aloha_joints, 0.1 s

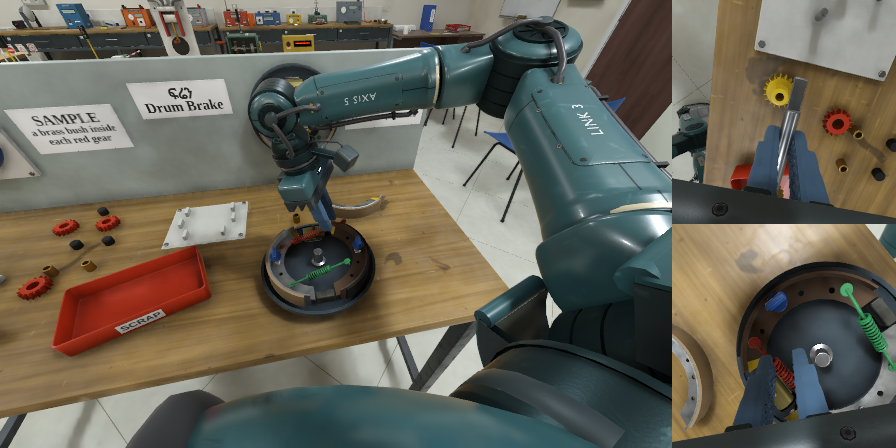R joints 110 36 -108 103 -75 98 17, 420 -194 121, -14 -27 -95, -73 68 -9, 17. L joints 103 51 -97 68 96 -97 -91, 544 392 154, 0 0 -100, 96 -30 0, 10. Torso joints 302. Base. Head -29 43. Camera 102 -40 436, 65 -35 -68, -48 -88 0
[1.806, 0.896, -1.685, 1.189, 1.682, -1.694, -1.580, 0.09, 1.928, 0.623, -1.891, 1.801, -1.311, 1.718, 0.304, 0.15, 0.302, 0.000, 0.000, 0.000, -0.498, 0.746]

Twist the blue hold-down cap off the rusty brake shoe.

[1.806, 0.896, -1.684, 1.190, 1.683, -1.695, -1.580, 0.00, 1.940, 0.696, -1.888, 1.858, -1.306, 1.682, 0.453, 0.15, 0.302, 0.000, 0.000, 0.000, -0.496, 0.746]
